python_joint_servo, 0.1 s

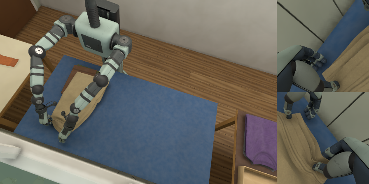R joints 99 8 47 51 26 -16 -41, 679 -69 31, -10 12 -99, 95 30 -6, 0, tips 12 32 104, 18 43 106, 3 43 106, -11 39 102. L joints 91 -1 45 34 25 -13 -38, 721 60 17, 2 -12 -99, -98 17 -4, 45, tips 13 -11 104, 18 -68 105, 3 -69 105, -10 -69 102. Torso joints 683. Base. Camera 753 515 1175, -42 -9 -91, -37 93 7
right.servo_j([1.722, 0.135, 0.816, 0.896, 0.452, -0.277, -0.721])
right.gripper.move(0.000)
right.move_thumb(0.012, 0.032, 0.104)
right.move_index(0.018, 0.043, 0.106)
right.move_middle(0.003, 0.043, 0.106)
right.move_ring(-0.011, 0.039, 0.102)
left.servo_j([1.594, -0.010, 0.785, 0.599, 0.436, -0.234, -0.656])
left.gripper.move(0.045)
left.move_thumb(0.013, -0.011, 0.104)
left.move_index(0.018, -0.068, 0.105)
left.move_middle(0.003, -0.069, 0.105)
left.move_ring(-0.010, -0.069, 0.102)
torso.move(0.683)
base.move(0.000, 0.000, 0.000)

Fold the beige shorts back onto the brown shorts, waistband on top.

right.move_thumb(0.018, 0.071, 0.080)
right.move_index(0.014, 0.016, 0.090)
right.move_middle(0.004, 0.029, 0.098)
right.move_ring(-0.011, 0.038, 0.102)
left.servo_j([1.550, -0.064, 0.753, 0.457, 0.449, -0.344, -0.658])
left.gripper.move(0.046)
left.move_thumb(0.012, -0.010, 0.104)
left.move_middle(0.003, -0.068, 0.105)
